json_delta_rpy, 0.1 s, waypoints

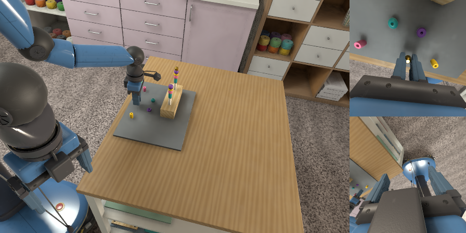R 533 107 344, 0 0 -100, 0 -100 0, 94. L 249 589 44, 0 0 -100, 51 -86 0, 14. Base. Camera 809 43 771, -37 58 -73, 80 60 7

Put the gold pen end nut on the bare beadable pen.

{"right": {"position": {"x": -0.2, "y": -0.6, "z": 0.2}}, "left": {"position": {"x": 3.2, "y": 1.5, "z": 24.3}, "rotation": {"roll": 0.0, "pitch": -0.1, "yaw": -0.6}, "grip": 0.10}, "base": {"forward": -0.2, "left": 0.4, "turn_left": 0.0}}
